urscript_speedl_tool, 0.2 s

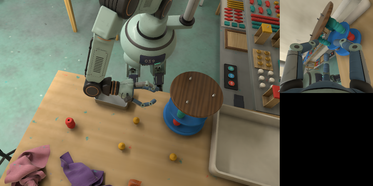R 103 744 457, 99 15 -3, -15 99 -6, 45, tips 0 -31 147, 27 15 146, -27 16 146. Base. Camera 962, 5 85 52, 100 -6 0

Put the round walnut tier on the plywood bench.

speedl(in_tool([-0.092, -0.071, 0.035, 0.41, 0.61, 0.27]), a=5)
rq_move(173)
set_thumb([0.000, 0.000, 0.000])
set_index([0.000, 0.000, 0.000])
set_middle([0.000, 0.000, 0.000])
set_base([0.000, 0.000, 0.00])
